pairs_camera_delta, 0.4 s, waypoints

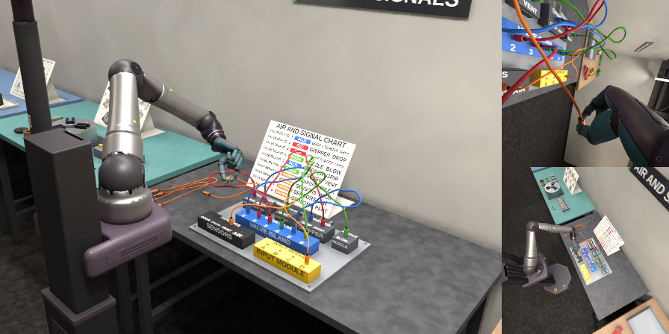R -72 34 1592, -14 84 -52, 99 8 -13, 2, tips 15 34 124, 16 57 126, 7 45 63, -10 43 56, -22 42 51. Base. Camera 1726, 2 -92 -40

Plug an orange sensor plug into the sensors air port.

position x=+41 y=+6 z=-12 rotation rx=+11.3 ry=-4.7 rz=-3.4 grip=-2 thumb thumb_x=+1 thumb_y=+17 thumb_z=-6 index index_x=+3 index_y=-17 index_z=-7 middle middle_x=+0 middle_y=+0 middle_z=+0 ring ring_x=-1 ring_y=+0 ring_z=+0 little little_x=+0 little_y=+0 little_z=+0 | base forward=+0 left=+0 turn_left=+0.0
